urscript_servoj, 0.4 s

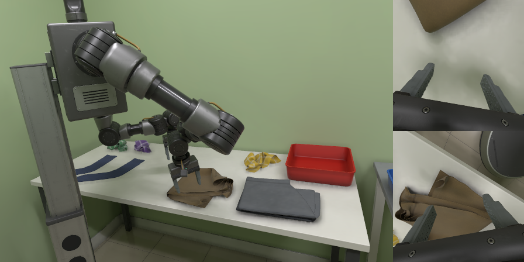R joints 48 28 -96 115 -64 -54 80, 336 -117 102, 20 17 -97, -97 14 -17, 80. L joints 4 7 -22 101 31 -102 -106, 427 226 94, 4 2 -100, -99 12 -4, 80. Torso joints 931. Base. Camera -41 -1026 636, 41 86 -30, 89 -45 -8
servoj([0.8427, 0.4809, -1.6755, 2.0032, -1.1206, -0.9378, 1.3951]) # right
rq_move(69) # right
servoj([0.0767, 0.1294, -0.3801, 1.7627, 0.5458, -1.7832, -1.8537]) # left
rq_move(70) # left
set_torso([0.931])
set_base([0.000, 0.000, 0.0000])

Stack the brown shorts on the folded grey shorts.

servoj([0.8017, 0.3149, -1.6460, 1.9163, -1.2405, -0.9843, 1.8239]) # right
servoj([0.1240, 0.0574, -0.3629, 1.6777, 0.4228, -1.7681, -2.0630]) # left
set_base([0.000, 0.000, 0.0002])
